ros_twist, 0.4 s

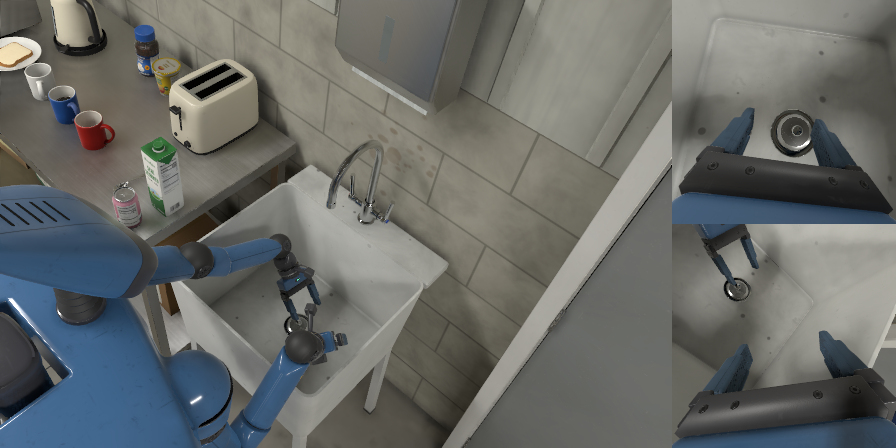R 503 -189 271, 57 10 -82, 68 -61 40, 94. L 646 0 73, -7 -64 -77, -99 11 0, 80. Camera -153 -618 1670, 53 37 -76, 66 -74 10

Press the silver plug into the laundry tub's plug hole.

right_twist: {linear: {x: 0.000, y: 0.000, z: 0.000}, angular: {x: 0.00, y: 0.00, z: 0.00}}
right_gripper: {position: 0.094}
left_twist: {linear: {x: 0.092, y: -0.010, z: 0.176}, angular: {x: 0.00, y: 0.00, z: 0.00}}
left_gripper: {position: 0.080}
